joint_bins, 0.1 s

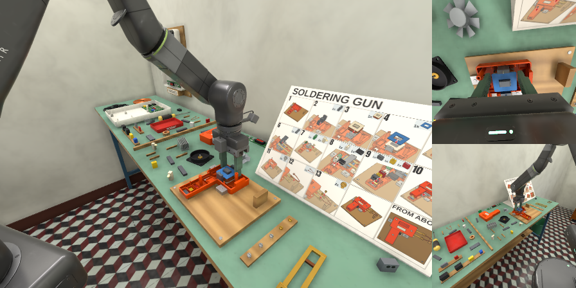R joints 27 55 76 0 48 7, 533 -312 50, 0 0 -100, -56 -83 0, 56. Torso joints 487. Base. Camera 49 -453 402, 83 31 -47, 33 -94 -5

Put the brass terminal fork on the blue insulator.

128 128 128 128 128 128 154 128 128 128 128
